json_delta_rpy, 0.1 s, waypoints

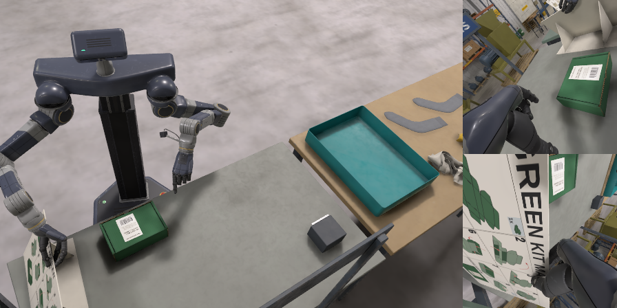R 655 -219 245, 82 -12 -56, -22 85 -49, 1, tips 15 36 125, 21 51 126, 4 52 125, -13 51 122, -28 53 109. L 362 241 222, 13 -4 -99, -93 34 -14, 61, tips 15 5 125, 15 -99 125, 6 -44 75, -10 -40 66, -22 -39 59. Base. Camera 1263 162 1528, -60 19 -77, 19 98 9

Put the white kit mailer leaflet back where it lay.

{"right": {"position": {"x": 3.7, "y": -13.9, "z": 7.5}, "rotation": {"roll": -0.9, "pitch": -0.2, "yaw": -0.1}, "grip": 0.00, "thumb": {"thumb_x": 2.9, "thumb_y": 23.9, "thumb_z": -11.0}, "index": {"index_x": -1.6, "index_y": -15.6, "index_z": -7.3}, "middle": {"middle_x": 0.0, "middle_y": -5.1, "middle_z": -3.5}, "ring": {"ring_x": 0.1, "ring_y": -4.6, "ring_z": -1.3}, "little": {"little_x": 0.1, "little_y": -3.4, "little_z": -0.1}}, "left": {"position": {"x": 0.1, "y": -0.3, "z": 0.1}, "grip": 0.63, "thumb": {"thumb_x": -0.2, "thumb_y": 0.0, "thumb_z": 0.0}, "middle": {"middle_x": 0.0, "middle_y": 0.0, "middle_z": 0.1}, "ring": {"ring_x": 0.0, "ring_y": 0.0, "ring_z": -0.8}, "little": {"little_x": 0.1, "little_y": 0.0, "little_z": 0.1}}, "base": {"forward": 0.6, "left": -0.6, "turn_left": 0.0}}
